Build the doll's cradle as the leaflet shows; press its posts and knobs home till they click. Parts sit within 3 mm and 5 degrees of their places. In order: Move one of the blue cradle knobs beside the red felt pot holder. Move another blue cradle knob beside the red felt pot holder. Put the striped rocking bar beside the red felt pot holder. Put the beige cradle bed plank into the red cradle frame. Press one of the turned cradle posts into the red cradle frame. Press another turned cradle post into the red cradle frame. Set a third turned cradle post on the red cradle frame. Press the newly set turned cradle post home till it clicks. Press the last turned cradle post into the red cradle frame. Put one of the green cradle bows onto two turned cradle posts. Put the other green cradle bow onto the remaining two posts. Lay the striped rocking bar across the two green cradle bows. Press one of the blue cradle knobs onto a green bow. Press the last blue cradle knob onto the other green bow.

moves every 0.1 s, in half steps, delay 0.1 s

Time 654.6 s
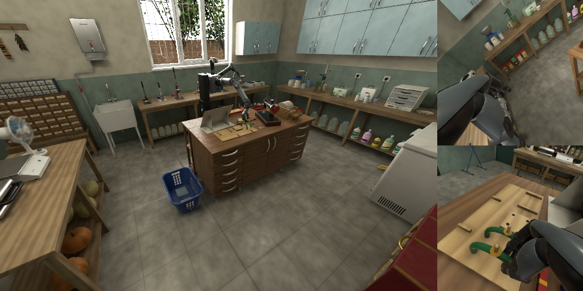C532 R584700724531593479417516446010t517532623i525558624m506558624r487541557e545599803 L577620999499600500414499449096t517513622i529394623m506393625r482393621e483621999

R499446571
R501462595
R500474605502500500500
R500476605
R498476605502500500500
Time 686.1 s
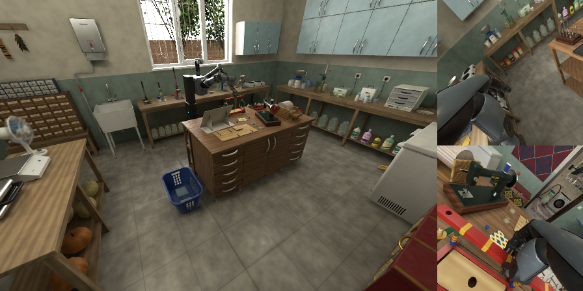C532 R556657831501600499551499414014t517530623i525561624m506561624r487542557e497585780 L526620989499600500414499450096t517513622i529394623m506393625r482393621e432621999

R500518500
R498506500
hold
hold
hold
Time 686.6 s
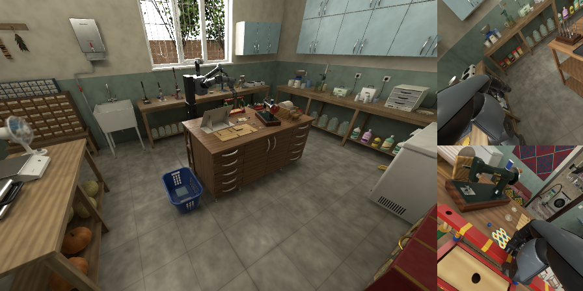C532 R555661832500600499551499414014t517530623i525561624m506561624r487542557e499587780 L526620989499600500414499450096t517513622i529394623m506393625r482393621e432621999

R500502500498498498500
R498504500496498499500
R498506500496498499500
R498506500
R500508500
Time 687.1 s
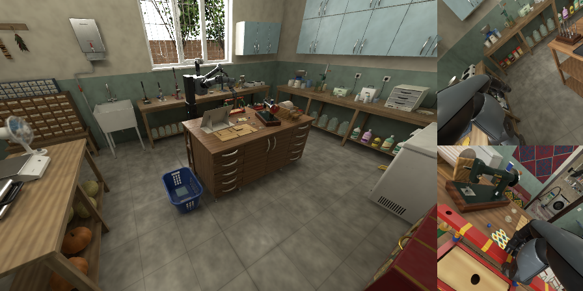C532 R555662832501600497552497415014t517530623i525561624m506561624r487542557e500588780 L526620989499600500414499450096t517513622i529394623m506393625r482393621e432621999

R500510500
R500510500
R500508500
R500508498
R498510498
